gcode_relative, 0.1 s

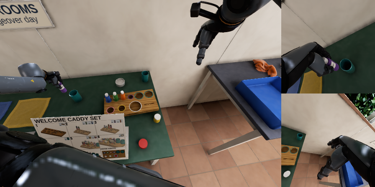R 551 -84 497, 0 0 -100, 100 0 0, 96, tips 17 -13 122, 29 106 123, 6 107 125, -18 107 121. L 449 666 194, -1 0 -100, -77 -64 1, 24, tips 17 -25 123, 25 -66 125, 6 -66 124, -13 -42 57. Base. Head 16 52. Camera 123 21 731, 59 17 -79, 28 -96 0

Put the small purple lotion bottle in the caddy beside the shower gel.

T2 G91 G1 X7.6 Y-19.8 Z1.0 A-0.1 B0.0 C-0.7 S9.3
